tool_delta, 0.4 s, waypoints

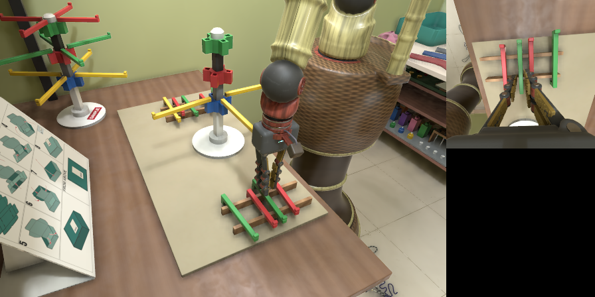R 115 543 545, 0 100 0, -91 0 -41, 18. Base. Camera 634, 0 62 78, 100 0 0

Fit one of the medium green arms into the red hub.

R500500532500501500500 B500500500
